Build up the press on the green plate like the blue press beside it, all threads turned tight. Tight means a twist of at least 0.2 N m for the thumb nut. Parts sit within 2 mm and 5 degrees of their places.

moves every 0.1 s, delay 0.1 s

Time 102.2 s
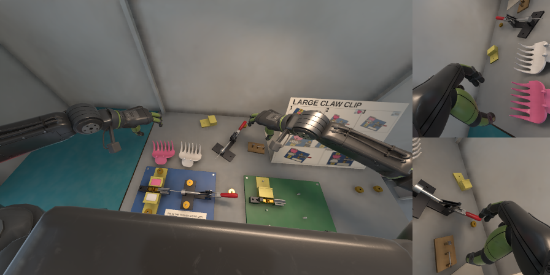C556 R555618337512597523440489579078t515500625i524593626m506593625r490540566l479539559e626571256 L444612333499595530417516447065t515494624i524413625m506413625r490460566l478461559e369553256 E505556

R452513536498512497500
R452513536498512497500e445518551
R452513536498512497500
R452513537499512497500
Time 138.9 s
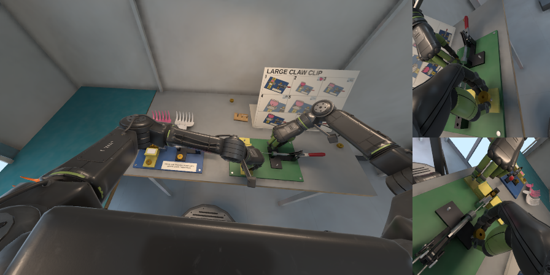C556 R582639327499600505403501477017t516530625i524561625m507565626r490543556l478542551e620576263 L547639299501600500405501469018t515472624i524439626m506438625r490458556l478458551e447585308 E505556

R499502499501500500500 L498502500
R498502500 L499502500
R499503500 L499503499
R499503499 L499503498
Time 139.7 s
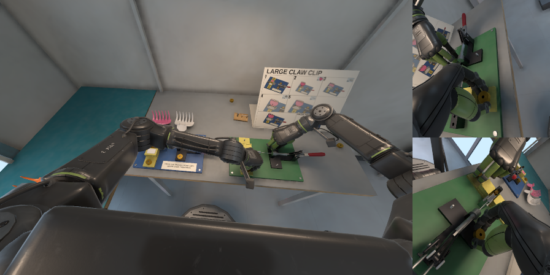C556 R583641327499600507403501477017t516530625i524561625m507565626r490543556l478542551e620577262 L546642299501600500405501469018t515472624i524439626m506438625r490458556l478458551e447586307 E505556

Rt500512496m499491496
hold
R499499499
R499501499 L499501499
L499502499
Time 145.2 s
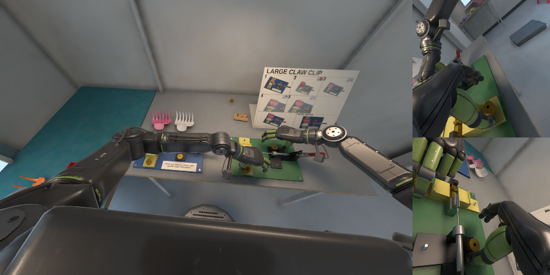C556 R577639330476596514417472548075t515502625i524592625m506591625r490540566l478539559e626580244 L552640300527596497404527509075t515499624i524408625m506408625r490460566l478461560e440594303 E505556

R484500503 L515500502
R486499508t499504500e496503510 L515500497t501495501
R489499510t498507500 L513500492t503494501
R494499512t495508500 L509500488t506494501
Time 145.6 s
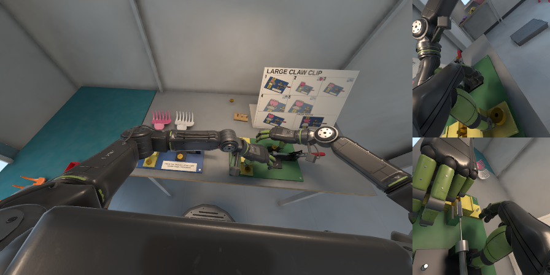C556 R571640331476596513417473548080t519497624i524592625m506591625r490540566l478539559e625581246 L558640302527596498404527509079t511502623i524408625m506408625r490460566l478461560e446593303 E505556

R499499512t493506500 L505500486t508494501
R505498511t491504500 L500500484t511496501
R510498509t490500500 L494500485t511500501
R513498504 L488500489t510504501
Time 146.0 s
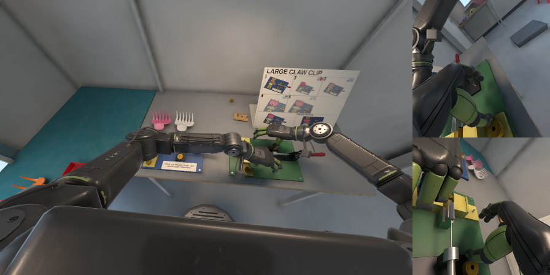C556 R570640335476596513417472549068t518508625i524592625m506591625r490540566l478539559e623583250 L561640298527596498404527509069t511492624i524408625m506408625r490460566l478461560e449595302 E505556

R514498498t494492499 L485500494t506507500
R513499493t497490499 L485499500t502507499
R510499489t501488499 L487498503t498506499
R506499487t504489500 L490498507t496505499
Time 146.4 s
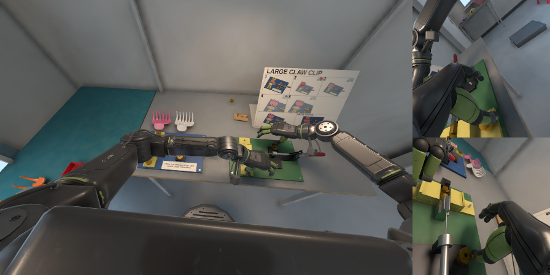C556 R575639336476596514417472548068t508509624i524592625m506591625r490540566l478539559e624582249 L556640295527596497404527509072t522496625i524408625m506408625r490460566l478461560e444596301 E505556

R500498486t506493500 L494498510t495503500
R494498489t507497500 L499499511t494502500
R490499492t506500500 L504499510t493499500
R487500497t505502501 L509499507500500499500t493497500
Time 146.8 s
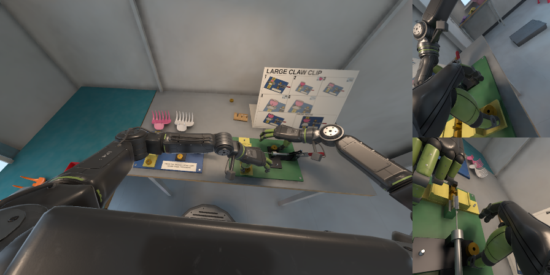C556 R576639331476596514417472548080t512496623i524592625m506591625r490540566l478539559e625580245 L553640300527596498404527508080t520503624i524408625m506408625r490460566l478461560e441594303 E505556

R487500501t503504501 L512499504t493494501
R488500506t501506501 L514500498t495491501
R490500509t499508501 L514500493t499490501
R495499511t496508501 L510500489t503490501
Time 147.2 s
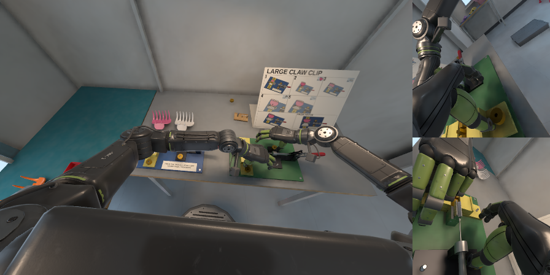C556 R571640331476596513417473548081t520495624i524592625m506591625r490540566l478539559e625582246 L558640302527596498404527508081t510504623i524408625m506408625r490460566l478461560e446594303 E505556

R499498512t494507501 L506500486t506491501
R505498511t491505500 L500500485t508495501e501503498
R510499509t489502499 L494500486t510499501
R514498504t489497499 L489499489t510504501
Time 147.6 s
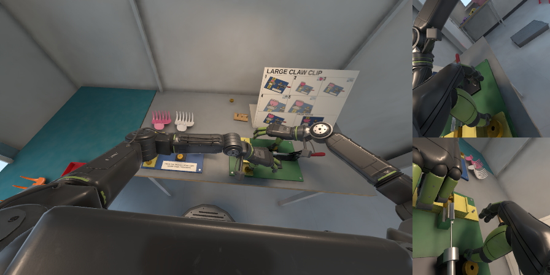C556 R569640335476596513417472549071t522505625i524592625m506591625r490540566l478539559e623583250 L561640299528596498404528509069t508492624i524408625m506408625r490460566l478461560e448595302 E505556

R515498499t491493499 L486500492t508508500
R513499493t495490499 L485500498t505511500
R510499489t499488499e506493492 L486500503t501512499
R505499487t503488499 L489499508t498512499
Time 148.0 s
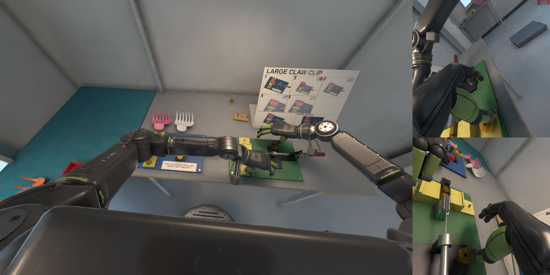C556 R575639336476596514417472548067t508510624i524592625m506591625r490540566l478539559e623583249 L556639295528596497404528508067t521490625i524408625m506408625r490460566l478461560e444595301 E505556

R501499486t506489500 L493498510t495510499
R495499488t508494500 L498499512t493506499
R491499491t508498501 L503499511t492502499
R488500496t506502501 L508499506t493498500
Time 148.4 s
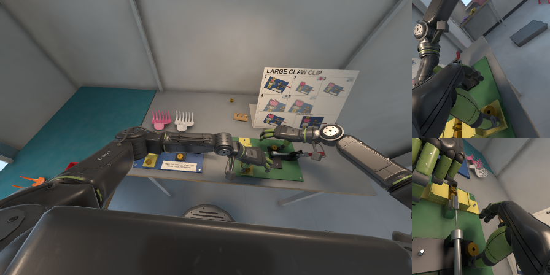C556 R575639331476596514417472548081t511496623i524592625m506591625r490540566l478539559e626580245 L553639300528596498404528508081t520504624i524408625m506408625r490460566l478461560e441594303 E505556

R486500500t504504501 L512500503t495496500
R487500505t502506501 L513500498t497494501
R490500509t500508501 L513500493t500492501
R495499512t497508501 L510500489t503492501
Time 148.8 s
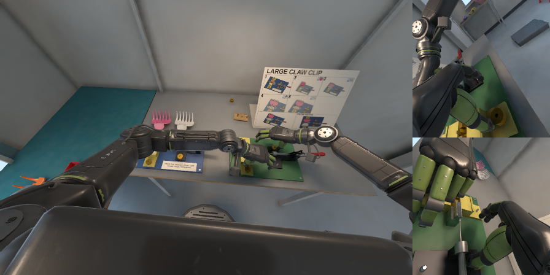C556 R571640331476596513417473548082t519495624i524592625m506591625r490540566l478539559e625581246 L558640302527596498404527508081t510504623i524408625m506408625r490460566l478461560e446593303 E505556

R500499512t495507500 L505500486t506492501
R505498510t492506500 L500500484t509494501
R510498508t490502500 L495500485t511498501
R513498504t490498499 L489500488t511503501
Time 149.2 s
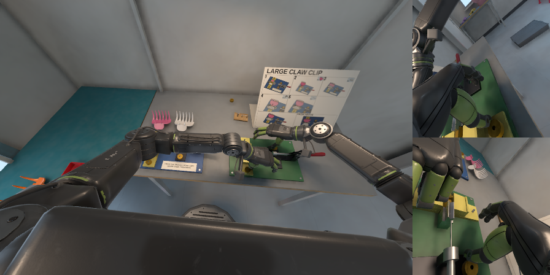C556 R570640335476596513417472549070t521507625i524592625m506591625r490540566l478539559e623583250 L561640298528596498404528509069t508493624i524408625m506408625r490460566l478461560e448594302 E505556

R515498499t491493499 L485500492t509506501
R514498493t494490499 L484500499t505509500
R511499489t498488499 L485499503t501510500
R505499486t502488499 L489498507t498509499
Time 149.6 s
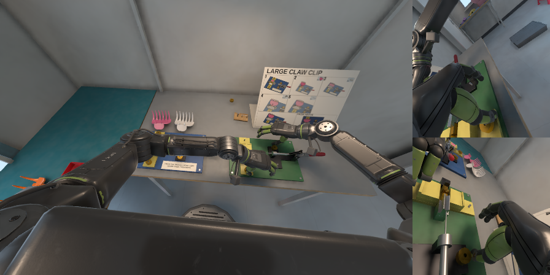C556 R574639336476596514417472548066t510511624i524592625m506591625r490540566l478539559e623583249 L557639295528596497404528509068t520491625i524408625m506408625r490460566l478461560e444596301 E505556

R500499486t505492500 L493499510t495508499e496491506
R494498489t507496500 L498499512t494505499
R490499492t507499501 L503499511t492501500
R487500496t506502501 L509500506t493498500
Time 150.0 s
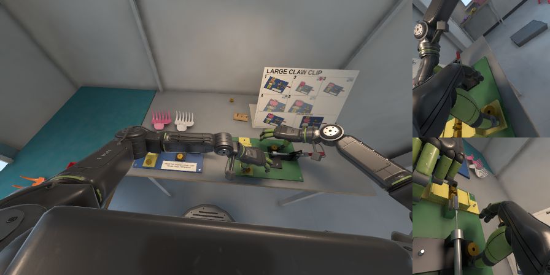C556 R576639331476596514417472548081t511496623i524592625m506591625r490540566l478539559e625581245 L553639300527596498404528508081t520504624i524408625m506408625r490460566l478461560e441593304 E505556

R487500501t504504501 L512500503t495495500
R488500505t502507501 L513500498t496492501
R490499509t499508501e496502511 L513500493t500491501
R495499512t497509501 L510500489t503492501
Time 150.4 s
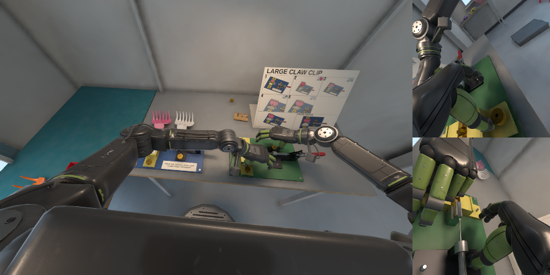C556 R571640331476596513417473548082t519495624i524592625m506591625r490540566l478539559e625582246 L557640302527596498404527508081t512505623i524408625m506408625r490460566l478461560e446592304 E505556

R499499513t494508501 L505500486t506492501
R505499511t491506500 L499500485t508494501
R510498508t490502500 L494500485t510498501
R514498504t490497499 L489500488t510503501
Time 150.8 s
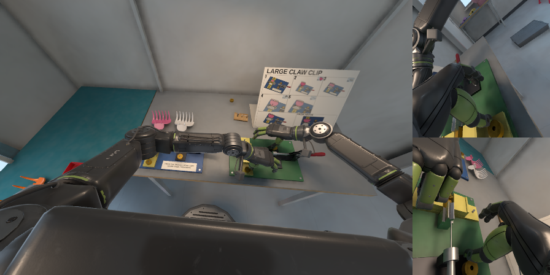C556 R569640335476596513417472549071t522506625i524592625m506591625r490540566l478539559e623583250 L561640299528596498404528509071t508494624i524408625m506408625r490460566l478461560e449594303 E505556

R515498499t492493499 L486500492t508507500
R513499493t495491499 L485500499t505509500
R510499489t499489499 L485499503t501510499
R506499486t503488499 L488498507t497509499
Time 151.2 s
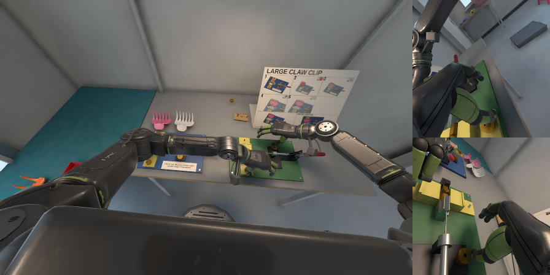C556 R574639336476596514417472548066t510511624i524592625m506591625r490540566l478539559e623582249 L557639295528596497404528509068t520491625i524408625m506408625r490460566l478461560e444595302 E505556

R503499485t506489500 L490499510t495508499
R501499486t509493500 L492499510t493504500
R501499490t507499501 L493499507t493501500
R501499494t503504501 L496499503t497497500
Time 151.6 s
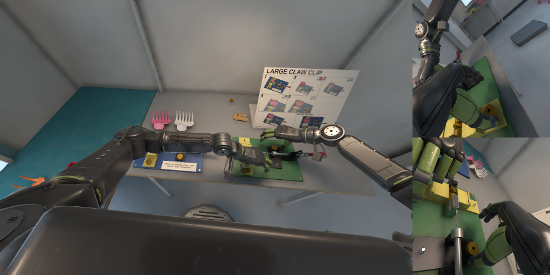C556 R577639331476596514417472548080t512497624i524592625m506591625r490540566l478539559e626580245 L552639299528596498404528508079t518502624i524408625m506408625r490460566l478461560e440593303 E505556

Rt501505501 Lt499496500
hold
hold
hold
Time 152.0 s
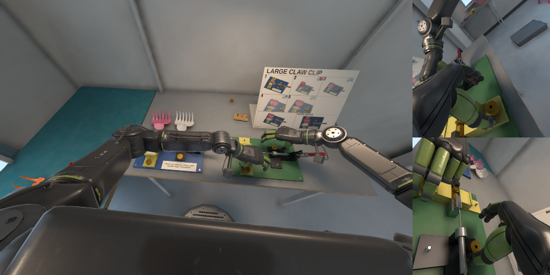C556 R577639329476596514417472548076t516501625i524592625m506591625r490540566l478539559e626579244 L551639301528596497404528508076t515499624i524408625m506408625r490460566l478461560e439592303 E505556

hold
R493500499 L504500501
R488500499 L509501503
R485500502 L512501503
R486500505 L514500501t500497501
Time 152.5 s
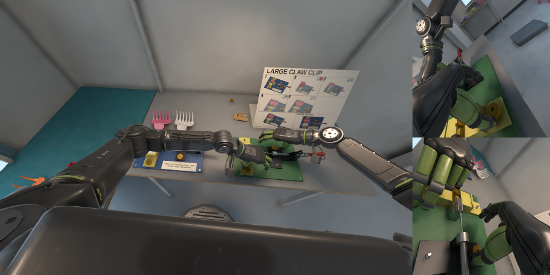C556 R574640329476596513417473548077t516500624i524592625m506591625r490540566l478539559e626580244 L554640302527596497404527508078t514501624i524408625m506408625r490460566l478461560e442592304 E505556

R487500507t498504500 L514500497t501495501
R489500510t497507500 L513500493t503493501
R494499512t495508500 L510500489t506491501
R499499513t493507500 L506500486t509492501
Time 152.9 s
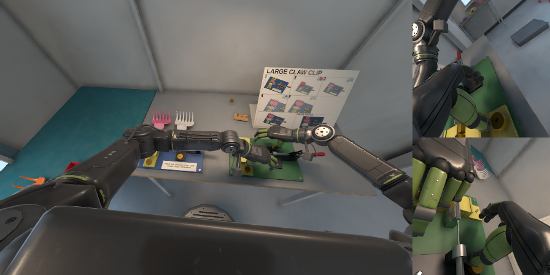C556 R570640332476596513417473549078t520499624i524592625m506591625r490540566l478539559e624582247 L559640302527596498404527509079t509503623i524408625m506408625r490460566l478461560e447592304 E505556

R505499512t490506500 L500500484t511494501
R509498508t489502500 L494500485t511500501
R513498503t491497500 L489500490t509504501
R514498498t494494500 L486499494t506507500
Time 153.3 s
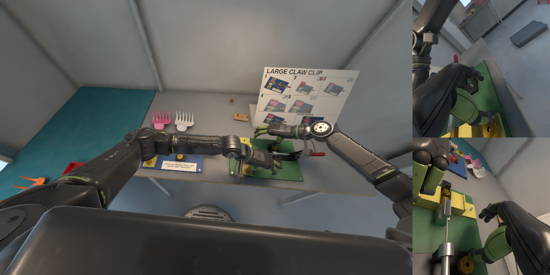C556 R571640336476596513417472549066t515510624i524592625m506591625r490540566l478539559e622584250 L560640296528596497404528509067t516490625i524408625m506408625r490460566l478461560e448595302 E505556

R512499493t498492500 L485499500t502507500
R509498490t501492499 L487498504t498507499e489494504
R504498487t503492499 L490497507t496505500
R499498486t506494500 L494498509t494504499
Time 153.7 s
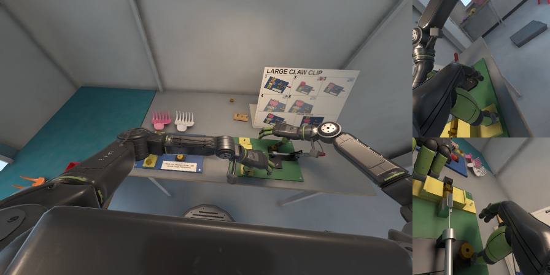C556 R576640334476596514417472548074t508503624i524592625m506591625r490540566l478539559e624582248 L554640296528596497404528508075t522498625i524408625m506408625r490460566l478461560e442594302 E505556

R494499488t507497500e504494494 L499498511t494502500
R490499492t508500501 L504499511t493499500
R487499497t506503501 L509499507t493496500
R485500501t504504501 L512500504t493493500
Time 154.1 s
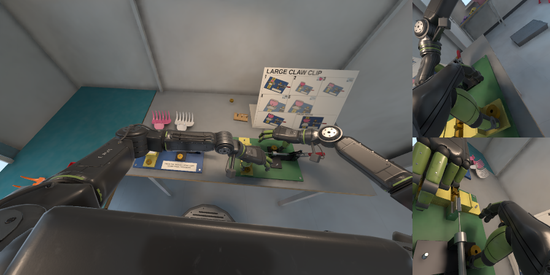C556 R574640330476596514417473548081t515496624i524592625m506591625r490540566l478539559e626580245 L554640301527596497404527508083t518506624i524408625m506408625r490460566l478461560e442592304 E505556

R487500506t502507501 L514500499t495490501
R490500510t499507501 L514500493t499490501
R495499511t497507500 L511500489t502491501
R500499511t494506500 L506500486t506491501
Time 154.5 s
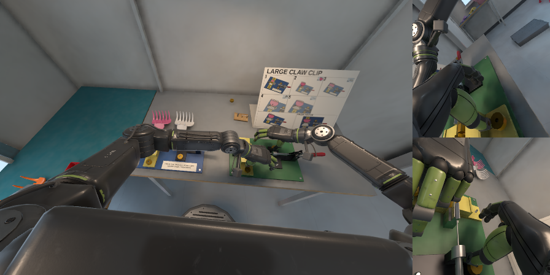C556 R570640332476596513417473548078t521499624i524592625m506591625r490540566l478539559e624582247 L559641301527596498404527508079t508502623i524408625m506408625r490460566l478461560e448592304 E505556

R505499511t492504500 L500499485t508495501
R509499508t491500500 L495499486t510499501
R513498504t490496500 L490499489t510504501
R515498499t492493499 L487500493t508508500
